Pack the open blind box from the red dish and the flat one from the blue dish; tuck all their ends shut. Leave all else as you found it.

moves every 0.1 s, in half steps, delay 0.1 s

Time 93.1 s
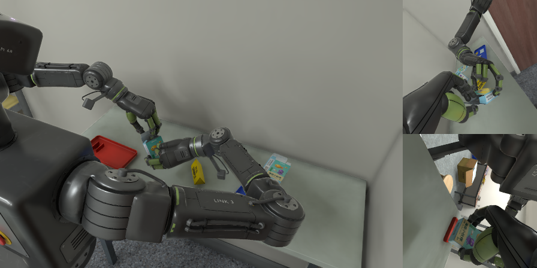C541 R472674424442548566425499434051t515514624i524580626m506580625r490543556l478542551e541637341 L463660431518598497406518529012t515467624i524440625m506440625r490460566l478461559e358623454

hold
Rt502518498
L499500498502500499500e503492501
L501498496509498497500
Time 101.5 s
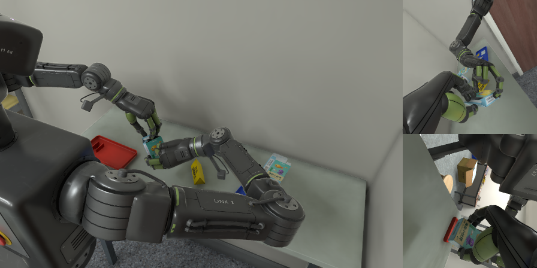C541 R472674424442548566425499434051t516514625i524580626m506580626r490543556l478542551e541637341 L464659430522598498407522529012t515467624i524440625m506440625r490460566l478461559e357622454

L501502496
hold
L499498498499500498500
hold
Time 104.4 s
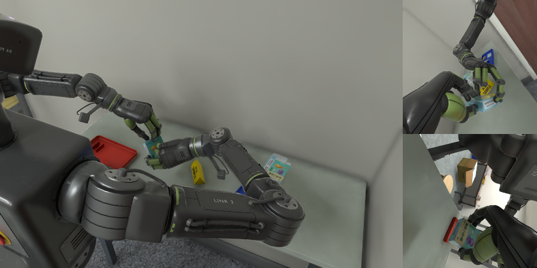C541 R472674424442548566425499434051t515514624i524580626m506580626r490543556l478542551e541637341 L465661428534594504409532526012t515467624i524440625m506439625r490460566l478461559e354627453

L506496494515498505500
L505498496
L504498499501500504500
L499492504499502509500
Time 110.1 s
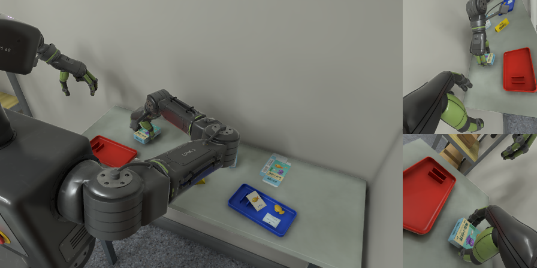C541 R453689468508599513422498562051t516514624i524580626m506580626r490543556l478542551e515633389 L398656484500600500401500487070t515496625i524411625m506411625r490460566l478461559e315615436

R501506497t500513499i500493499m500494499
R499502498t500505500i500498500m500498500
Rt500499500i500501500m500501500
R501498497t500497500i500503500m500503500
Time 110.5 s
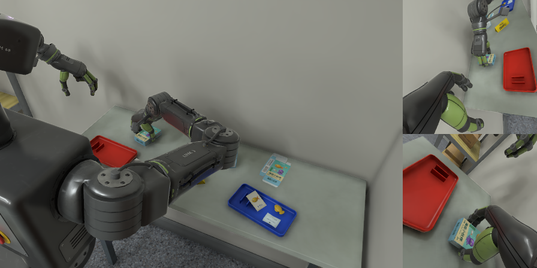C541 R453691468507599513421498561052t515513625i524580625m507580626r490543556l478542551e515634389 L398656484500600500401500487070t515496625i524411625m506411625r490460566l478461559e315615436

Rt500496500i500505500m500505500
Rt500493500i500508500m500507500r500500503l500498504
Rt500495500i500505500r500499504l500499503
Rt500498500m500503500r500498507l501498506
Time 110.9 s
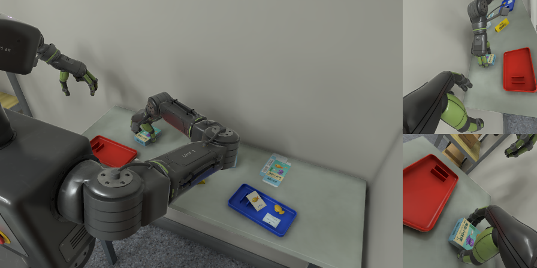C541 R453692468507599513421498561062t515508625i524585626m507585626r490543557l478541552e515634389 L398656484500600500401500487070t515496625i524411625m506411625r490460566l478461559e315615436

Rr500499504l500500503
Rr500501503l500500503
Rr500500502l500500502
hold
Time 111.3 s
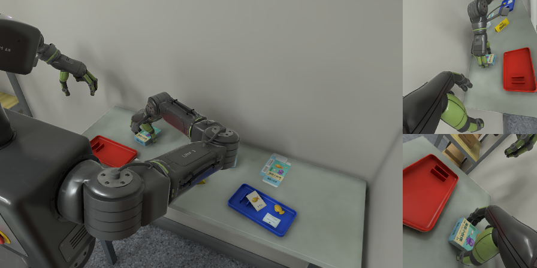C541 R453692468507599513421498561067t515506625i524588626m507588626r490542563l478540557e515634389 L398656484500600500401500487070t515496625i524411625m506411625r490460566l478461559e315615436

hold
R501476497r500499501l500500501
R501454496r500499502
R507446489500502500500
R514448480498506501500t500505500i500495500m500494500l501499501
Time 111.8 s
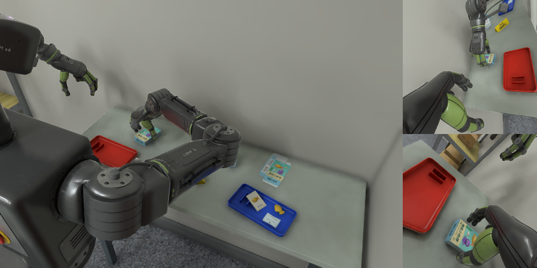C541 R453687468507599513421498561067t515506625i524588626m507588626r490540565l478540559e516632389 L398656484500600500401500487070t515496625i524411625m506411625r490460566l478461559e315615436

R523448468499508503500t500511500i500489500m500488500
R530450459497512503500t500511500i500489500m500488500
R536452453495516504500t500510500i500488500m500487500
R538452446495520504500t500510500i500487500m500487500
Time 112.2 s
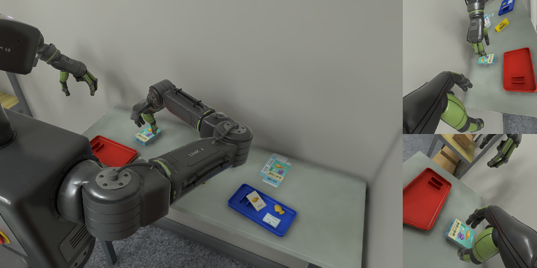C541 R457676462507599511425498566048t515515625i524578626m507578626r490540566l479539560e523627384 L398656484500600500401500487070t515496625i524411625m506411625r490460566l478461559e315615436

R541454443495522504500t500509500i500487500m500487500e543470455
R541458443496522506500t500510500i500494500m500493500 Le501492502
R543462442494522506500i500497500m500498499
R543462442493520505500t500511497i499493498m499493497r500500499l500500499
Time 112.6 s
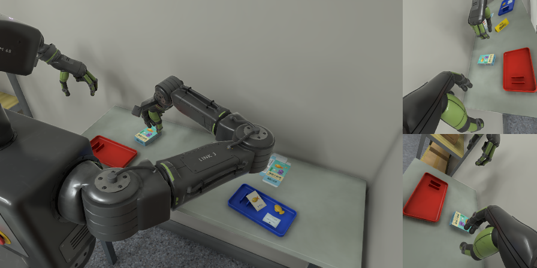C541 R466666450505600507437497577023t515526625i524564626m507563626r490540566l479539560e532621373 L398656483500600500401500488070t515496625i524411625m506411625r490460566l478461559e315614436

R542462440495520504500t499504500i500497500m500498500r499500500l500500499
R542464440495522504500t501510497i499494498m500494498r500500499
R542466445495520504500t500499501i500501501m500502501r500501500l500500501
R537470450495516504500t500498501
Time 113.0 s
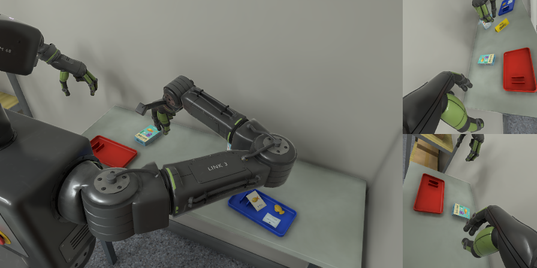C541 R475659437502600503450499587010t515534624i524560625m506559625r490540566l479539559e540617360 L398656484500600500401500487070t515496625i524411625m506411625r490460566l478461559e315614436

R527478463497510503500r500500501
R518486474
R508492487
R502496495
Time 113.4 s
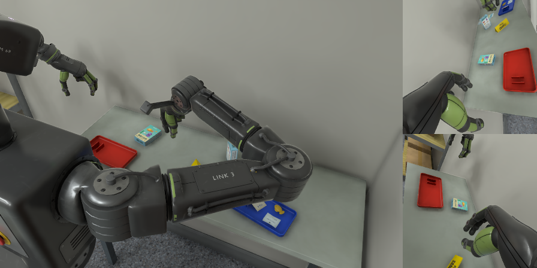C541 R481654428500600501458499591013t515533625i524561626m506561625r490540566l479539560e543615350 L398656483500600500401500487070t515496625i524411625m506411625r490460566l478461559e315614436

hold
hold
B500499497
B501497489
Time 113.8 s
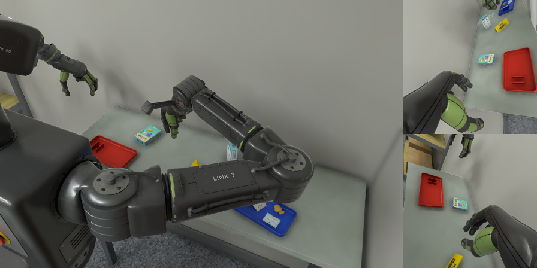C541 R482654428500600500458500591014t515533625i524561626m506561625r490540566l479539560e543615350 L398656484500600500401500487070t515496625i524411625m506411625r490460566l478461559e315614436

B502494478
B502491466
B502488455
B503486446
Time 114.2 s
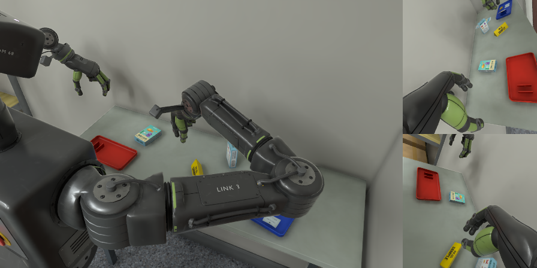C541 R491654422500600500465500594014t515533625i524561626m506561625r490540566l479539560e546615341 L412656484500600500400500495070t515496625i524411625m506411625r490460566l478461559e324614441

B504483439
B504482432
B503480427
B503480424
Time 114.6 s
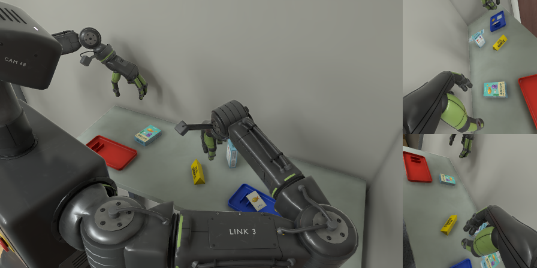C541 R512654403500600500484500599014t515533625i524561626m506561625r490540566l479539560e550615315 L447656479500600500401500515070t515496625i524411625m506411625r490460566l478461559e350614454

R499498496500500500500 B504479423
B504480424
R499498498 B504480427
B504482432
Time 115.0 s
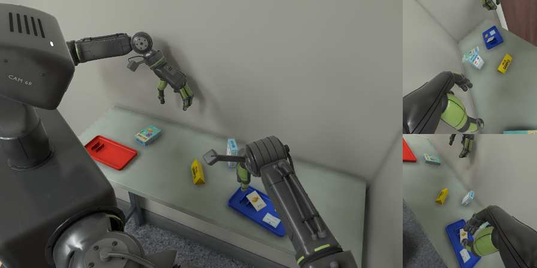C541 R532654375500600500507500600014t515533625i524561626m506561625r490540566l479539560e549615281 L487656464500600500407500538070t515496625i524411625m506411625r490460566l478461559e386614463

B503483437
B503486446
B502488455
B502491465
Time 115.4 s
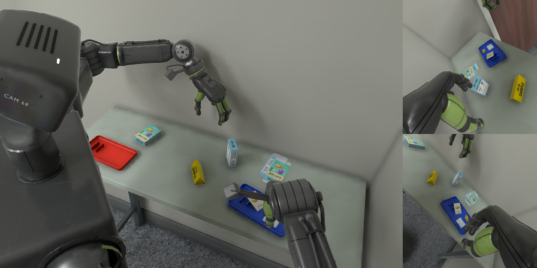C541 R543654351500600500525500597014t515533625i524561626m506561625r490540566l479539560e541615254 L514656447500600500416500554070t515496625i524411625m506411625r490460566l478461559e417614464

B501494477
B501497489
hold
hold
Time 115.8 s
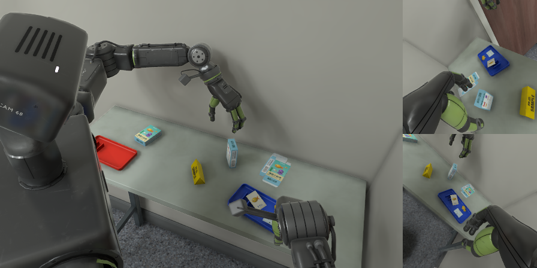C541 R545654342500600500531500595014t515533625i524561626m506561625r490540566l479539560e537615244 L523656440500600500419500559070t515496625i524411625m506411625r490460566l478461559e429614462

hold
hold
hold
L514504493
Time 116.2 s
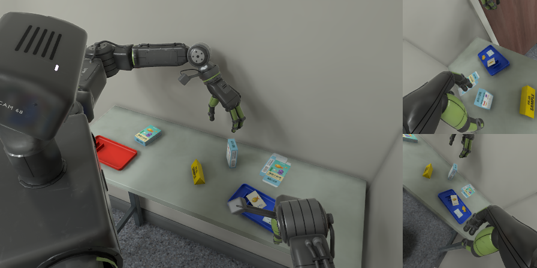C541 R545654343500600500531500595014t515533625i524561626m506561625r490540566l479539560e537615244 L522656441500600500419500559070t515496625i524411625m506411625r490460566l478461559e429614462

L534512488
L555522482
L573528478
L580532475
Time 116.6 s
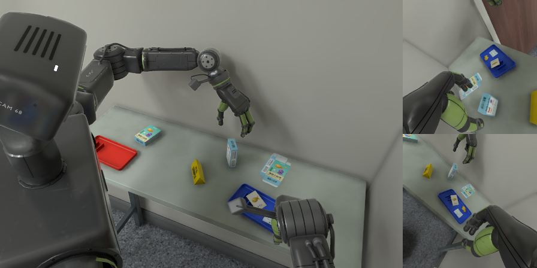C541 R545654343500600500531500595014t515533625i524561626m506561625r490540566l479539560e537615244 L531660438500600500419500559070t515496625i524411625m506411625r490460566l478461559e437615462

L578534476499498498500
L577536477
L575538477501498497500e575514471
L575542477
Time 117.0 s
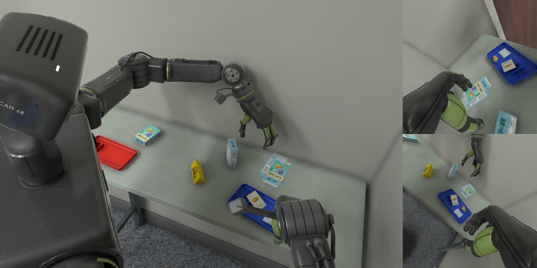C541 R545654343500600500531500595014t515533625i524561626m506561625r490540566l479539560e537615244 L549668433500600499419501558070t515496625i524411625m506411625r490460566l478461559e454620457

L573544478
L567554480499498498500
L558556483
L536546489
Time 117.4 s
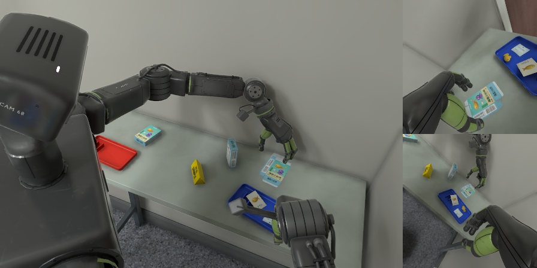C541 R545654343500600500531500595014t515533625i524561626m506561625r490540566l479539560e537615244 L565680428501600499418501557070t515496625i524411625m506411625r490460566l478461559e470624448

L515530495501500497500
L502514499
hold
hold
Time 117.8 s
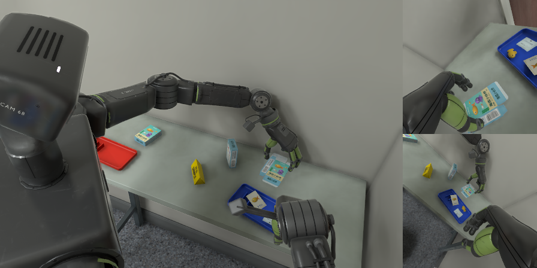C541 R545654343500600500531500595014t515533625i524561626m506561625r490540566l479539560e537615244 L569686427502600499418502557070t515496625i524411625m506411625r490460566l478461559e475629444

hold
hold
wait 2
L496496501
hold
